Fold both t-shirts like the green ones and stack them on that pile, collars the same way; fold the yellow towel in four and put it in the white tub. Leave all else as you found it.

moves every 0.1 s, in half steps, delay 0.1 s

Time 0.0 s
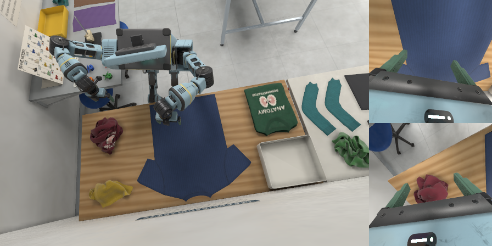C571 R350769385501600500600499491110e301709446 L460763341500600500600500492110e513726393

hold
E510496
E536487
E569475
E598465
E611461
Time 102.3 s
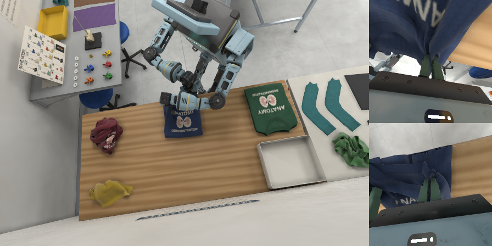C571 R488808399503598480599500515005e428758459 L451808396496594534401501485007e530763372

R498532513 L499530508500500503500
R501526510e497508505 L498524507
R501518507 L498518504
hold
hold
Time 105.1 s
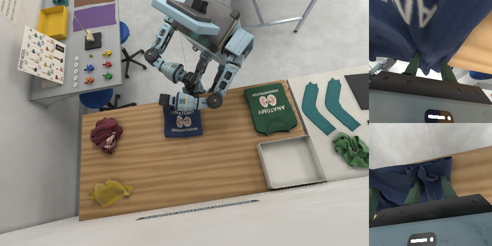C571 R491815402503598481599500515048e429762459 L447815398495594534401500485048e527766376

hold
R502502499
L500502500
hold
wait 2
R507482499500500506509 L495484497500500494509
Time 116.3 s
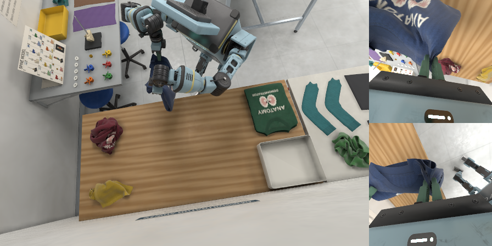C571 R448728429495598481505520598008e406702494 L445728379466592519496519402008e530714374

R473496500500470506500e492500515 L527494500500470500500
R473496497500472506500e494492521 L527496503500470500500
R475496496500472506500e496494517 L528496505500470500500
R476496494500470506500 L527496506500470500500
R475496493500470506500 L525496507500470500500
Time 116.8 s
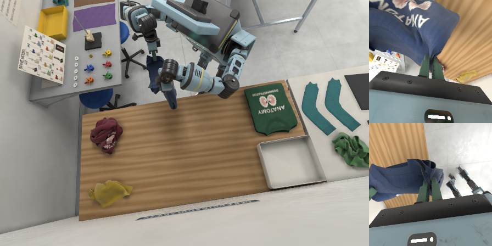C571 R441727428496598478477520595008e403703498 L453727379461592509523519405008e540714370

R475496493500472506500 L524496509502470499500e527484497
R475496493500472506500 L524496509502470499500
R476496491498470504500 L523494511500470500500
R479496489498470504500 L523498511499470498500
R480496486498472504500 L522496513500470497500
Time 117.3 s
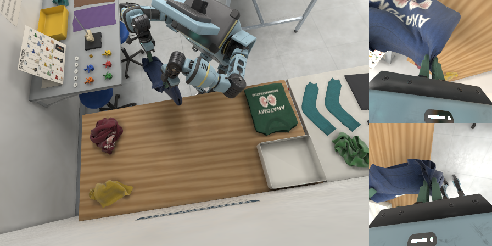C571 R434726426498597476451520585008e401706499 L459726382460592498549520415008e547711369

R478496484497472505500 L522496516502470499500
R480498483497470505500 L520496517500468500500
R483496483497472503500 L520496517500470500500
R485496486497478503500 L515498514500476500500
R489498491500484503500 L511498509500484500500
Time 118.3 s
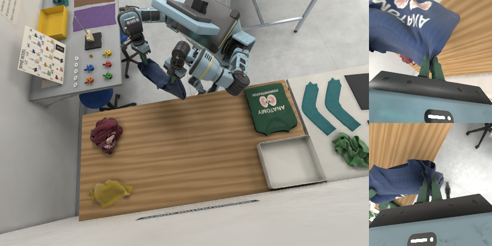C571 R427725421501596473427519565008e401710497 L465725387463592486574520435008e551707370

hold
L502500499
hold
hold
B499501502
B497504508
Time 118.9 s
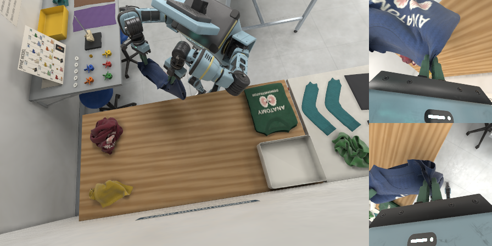C571 R427725421501596472427519565008e400710497 L466725387463592486573520435008e551707370

B494509517
B490514526
B486518534
B483521541
B481525547
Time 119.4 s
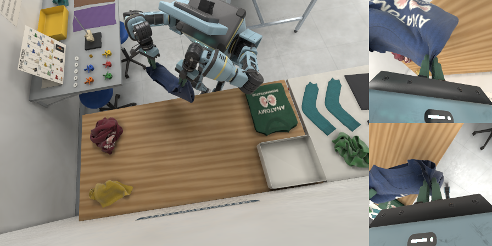C571 R443725411504596473421520558008e408710487 L484725381465592483579520442008e567707372

B479528553
B476530558
B474532563
B473534566
B472535568
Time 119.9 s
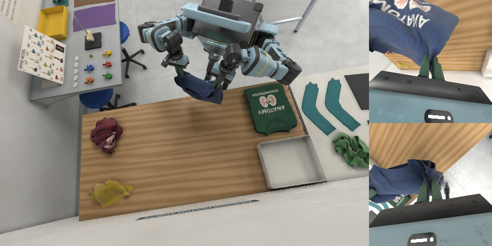C571 R485725394509596474410519540008e433710462 L531725374469592476590520460008e613707382

B471535570
B471535570
B471535569
B472535567
B473533565
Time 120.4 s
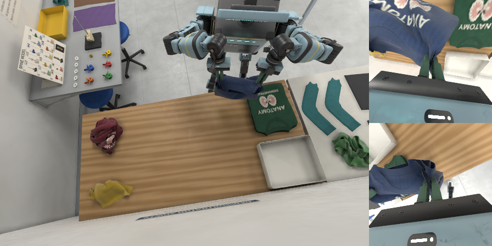C571 R539725387516596478403519515008e470710439 L589725380476592469597520485008e665707409

B475531561
B477529556
B480526550
B483522544
B486519537
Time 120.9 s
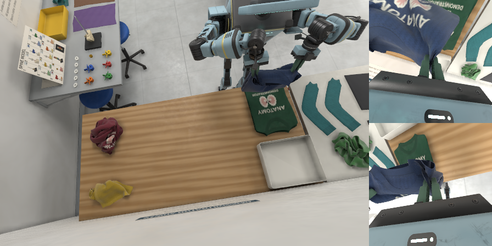C571 R583725392520596481402519494008e507710427 L633725396484592464598520506008e703707441

B488516529
B492511521
B495506513
hold
hold
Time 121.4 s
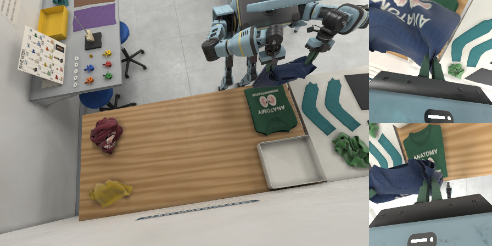C571 R600725397522596483403519486008e523710425 L650725405487592463597520515008e717707459

hold
hold
hold
hold
hold
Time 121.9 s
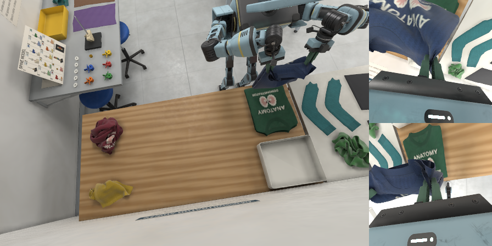C571 R599725396522596483403519486008e523710425 L649725404487592463597520515008e717707459

hold
hold
hold
hold
hold
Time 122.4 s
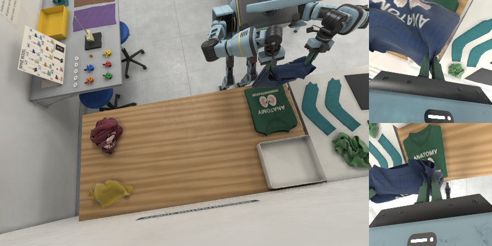C571 R599725396522596483403519486008e523710425 L649725404487592463597520515008e717707459

R495512509 L495512509
R489526519500498498500 L489526521500498500500
R484540524500496498500 L484540528500496502500
R482548524500496498500 L483550532
R487556520500496498500 L488558526502496502500
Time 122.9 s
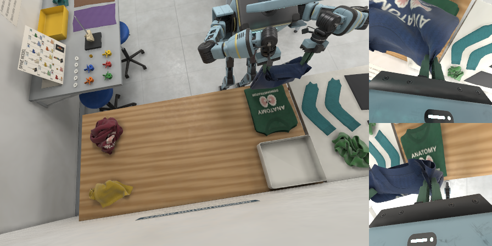C571 R597732400523596483403520484008e519713425 L646731409487592462597520516008e719709459

R494560515502496498500 L491558517502496502500
R497564508e480526501 L495562509
R497564504502498502500e486526500 L499566504500500498500e512522500
R500560498503498505500e493530495 L502562498
R504554488e499526494 L504552488501498496500
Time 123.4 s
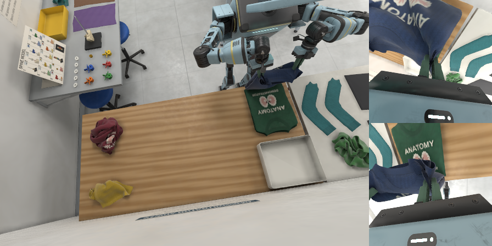C571 R595748403523596485404520483008e512722425 L645749412487592463596520517008e722716458

R507546469502498502500 L507546469
R508540451501498504500 L508540449
R511538443 L511540441500500498500
R511538443502500502500 L513540443501500496500
R510538447502500502500 L510538447
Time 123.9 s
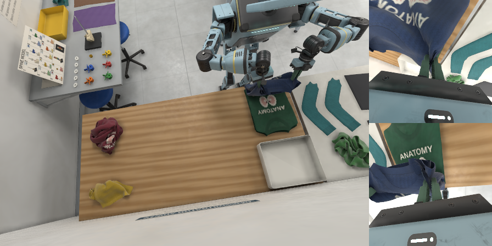C571 R597761392521597487403518482008e515728422 L647761401489593464597518518008e721722455

R510540451 L508538449
R510542451500500502500 L510540451500498498500
R507540453 L509540453
R506530462500498502500 L506532462500500498500
R504520474 L504522474
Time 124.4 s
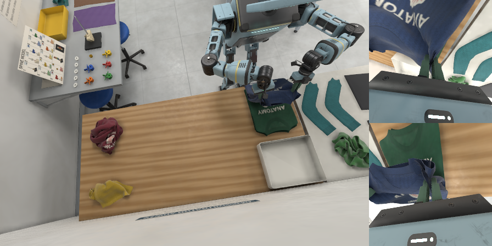C571 R600772379519598489403517483008e522734419 L649772388491593464597516518008e718729451

R502510488 L504510488
hold
R500500500 L500498500
hold
hold
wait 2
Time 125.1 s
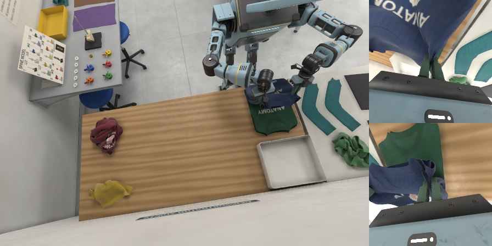C571 R600774376519598488403516482008e524736418 L650774385491593464597516517008e717731450

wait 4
R502506488500500502500e506494499 L502506488500498498500e494496497
R504514476 L504516476e489502492
R506524462500500502500 L505524464500500498500e487512490
R507532455501500504500 L509532455500500498500e480514485
R507534453 L507536453501498496500
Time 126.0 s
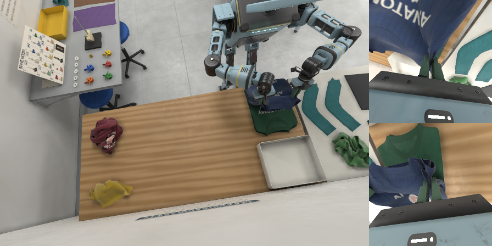C571 R601777372517598488403515483008e527736418 L650777381492593464597515518008e715731448

R507534455500500502500 L507536455
R506538458499500504500 L506538458
R506540458 L508538459498500498500
R506540458500498502500 L506542458499500496500
R506542460 L506542460
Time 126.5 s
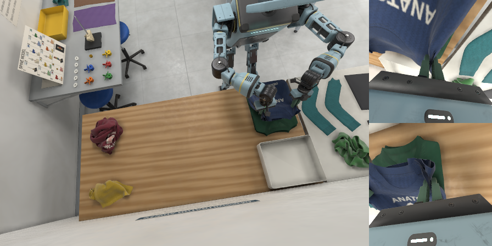C571 R603787359514598489402512483008e537740416 L652787368494593464598513518008e708737444

R506544462500500502500 L504544462500498498500
R505546464 L505546464
R505546466499500504500 L505550466500500498500e471520490
R505548470 L505548470
R504538476 L503538478498498498500
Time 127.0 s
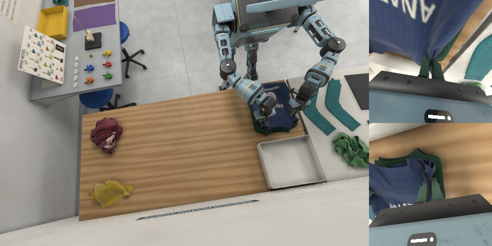C571 R604799349513599490402511483008e550745416 L654799358496594465598511518008e700743440

R502528484 L504528486498498498500
R501514492498500502500 L501516494500500498500
hold
hold
hold
